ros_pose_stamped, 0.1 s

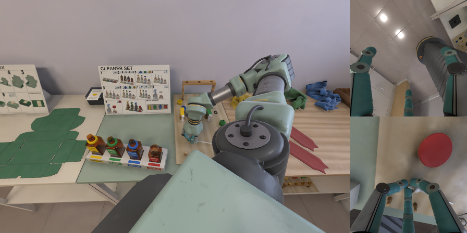R 255 -438 36, 0 1 -100, -88 -47 -1, 7, tips 0 -10 146, 11 5 148, -11 5 148. L 304 429 349, 0 0 -100, 50 -87 0, 142, tips 0 82 147, 71 -41 147, -71 -41 147. Base. Head -52 47. Camera 72 -63 660, 41 -53 -74, -79 -61 0
right_pose: {position: {x: 0.2555, y: -0.4377, z: 0.0362}, orientation: {x: -0.856, y: 0.517, z: 0.002, w: 0.007}}
right_gripper: {position: 0.0067}
right_thumb: {thumb_x: 0.0000, thumb_y: -0.0099, thumb_z: 0.1463}
right_index: {index_x: 0.0109, index_y: 0.0050, index_z: 0.1479}
right_middle: {middle_x: -0.0112, middle_y: 0.0049, middle_z: 0.1477}
left_pose: {position: {x: 0.3039, y: 0.4289, z: 0.3486}, orientation: {x: -0.966, y: -0.259, z: 0.002, w: 0.000}}
left_gripper: {position: 0.1421}
left_thumb: {thumb_x: 0.0000, thumb_y: 0.0820, thumb_z: 0.1466}
left_index: {index_x: 0.0711, index_y: -0.0410, index_z: 0.1465}
left_middle: {middle_x: -0.0711, middle_y: -0.0410, middle_z: 0.1465}
base: {forward: 0.0000, left: 0.0000, turn_left: 0.000}
head: {pan: -0.909, tilt: 0.826}

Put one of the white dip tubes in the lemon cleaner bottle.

right_pose: {position: {x: 0.2878, y: -0.4051, z: 0.0783}, orientation: {x: -0.879, y: 0.470, z: 0.038, w: 0.072}}
right_gripper: {position: 0.0000}
right_thumb: {thumb_x: 0.0000, thumb_y: -0.0100, thumb_z: 0.1463}
right_index: {index_x: 0.0039, index_y: 0.0040, index_z: 0.1449}
right_middle: {middle_x: -0.0042, middle_y: 0.0047, middle_z: 0.1446}
left_pose: {position: {x: 0.3038, y: 0.4289, z: 0.3487}, orientation: {x: -0.966, y: -0.259, z: 0.002, w: 0.000}}
base: {forward: 0.0001, left: 0.0000, turn_left: 0.000}
head: {pan: -0.907, tilt: 0.826}
